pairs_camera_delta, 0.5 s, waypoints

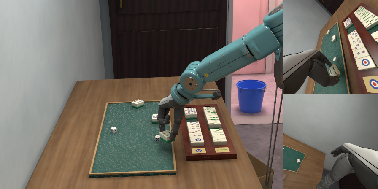R 152 -533 1522, 5 94 35, -93 -8 35, 96, tips 15 -12 123, 21 106 124, 4 106 125. L 75 113 1303, -14 96 24, 50 28 -82, 22, tips 15 -20 124, 15 -70 125, 6 -44 69. Base. Camera 1424, -5 -94 -35

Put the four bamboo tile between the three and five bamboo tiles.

R: position x=+0 y=+0 z=+0 | L: position x=+39 y=-17 z=+21 rotation rx=-0.5 ry=-13.4 rz=-5.4 grip=-15 thumb thumb_x=+1 thumb_y=-13 thumb_z=-2 index index_x=+1 index_y=+12 index_z=-3 middle middle_x=+0 middle_y=+0 middle_z=-4
